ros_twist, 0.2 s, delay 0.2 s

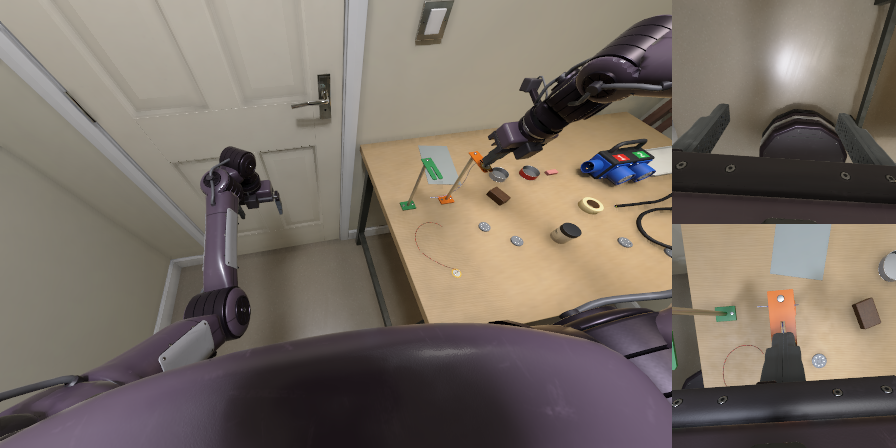R 511 -471 221, 34 2 -94, 3 -100 0, 0. L 588 159 22, 0 0 -100, 0 -100 0, 110. Base. Camera 125 -13 610, 54 -8 -84, -16 -99 0

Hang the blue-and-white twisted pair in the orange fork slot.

right_twist: {linear: {x: -0.004, y: 0.002, z: 0.011}, angular: {x: 0.00, y: 0.00, z: 0.00}}
right_gripper: {position: 0.012}
left_twist: {linear: {x: 0.000, y: 0.000, z: 0.000}, angular: {x: 0.00, y: 0.00, z: 0.00}}
left_gripper: {position: 0.110}
cmd_vel: {linear: {x: 0.000, y: 0.000}, angular: {z: 0.00}}
